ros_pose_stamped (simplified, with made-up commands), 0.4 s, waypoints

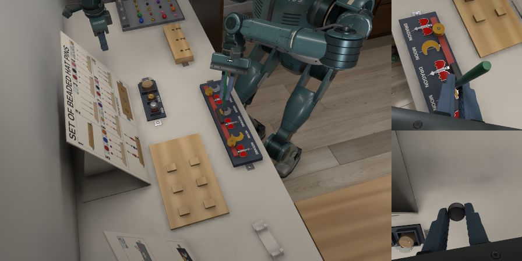R 564 -390 119, 1 0 -100, -40 -91 0, 24. L 456 73 103, 53 26 -80, 46 -89 1, 7. Base. Camera 1025 534 843, -43 -45 -78, -70 72 -3
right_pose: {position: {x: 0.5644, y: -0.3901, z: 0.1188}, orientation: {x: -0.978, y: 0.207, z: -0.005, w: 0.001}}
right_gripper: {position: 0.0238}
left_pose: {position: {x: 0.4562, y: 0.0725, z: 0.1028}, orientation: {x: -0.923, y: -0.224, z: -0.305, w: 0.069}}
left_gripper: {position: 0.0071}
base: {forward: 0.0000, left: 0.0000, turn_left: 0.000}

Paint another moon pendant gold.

right_pose: {position: {x: 0.5648, y: -0.3903, z: 0.1183}, orientation: {x: -0.978, y: 0.207, z: -0.005, w: 0.001}}
right_gripper: {position: 0.0177}
left_pose: {position: {x: 0.4548, y: 0.0751, z: 0.1017}, orientation: {x: -0.923, y: -0.224, z: -0.304, w: 0.069}}
left_gripper: {position: 0.0005}
base: {forward: 0.0000, left: 0.0002, turn_left: 0.000}
